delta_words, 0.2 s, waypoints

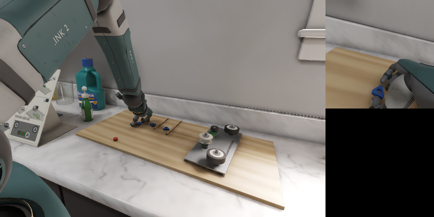R -101 351 754, -33 89 30, 68 0 74, 21, tips 17 22 106, 17 73 108, 6 43 75. Base. Camera 362, 1 34 94, 100 -3 0

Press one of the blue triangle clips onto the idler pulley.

R right 0 tipaway 0 close 8t500505500i500495500m500500500 B500500500
